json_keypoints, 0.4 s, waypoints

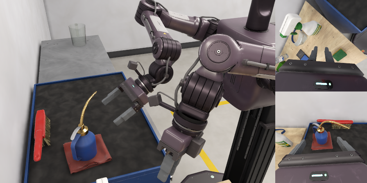R 585 35 155, 86 12 -50, 14 -99 0, 110. L 519 347 192, 33 8 -94, -77 -55 -32, 25. Camera 687 683 648, -24 -81 -54, -96 29 -1
{"right": {"points": [482.4, 21.6, 215.6, 576.3, 99.8, 154.9, 594.0, -28.8, 155.4]}, "left": {"points": [479.8, 337.2, 304.5, 502.0, 334.5, 184.5, 536.6, 359.4, 198.8]}}

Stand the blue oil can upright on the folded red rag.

{"right": {"points": [436.1, 13.1, 254.0, 530.2, 91.0, 193.3, 547.6, -37.6, 194.1]}, "left": {"points": [478.6, 337.4, 305.0, 500.8, 334.7, 185.0, 535.5, 359.6, 199.3]}}
